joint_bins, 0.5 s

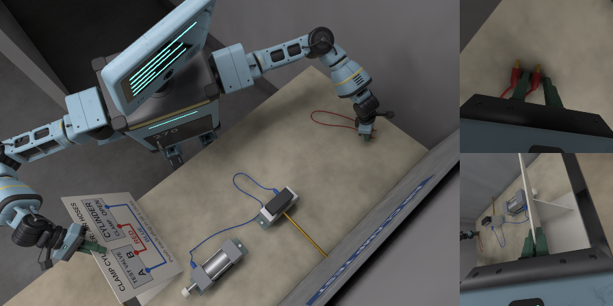R joints 93 94 -72 119 -63 51 7, 432 -362 237, 45 58 -68, 29 -82 -50, 3. L joints 67 97 -85 79 88 -38 -144, 317 765 15, 25 27 -93, 74 -68 0, 30. Torso joints 472. Base. Camera 690 63 1134, -43 8 -90, 35 93 -8

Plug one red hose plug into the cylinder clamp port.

128 128 128 128 128 128 128 1 128 127 128 127 128 128 128 1 128 128 128 128
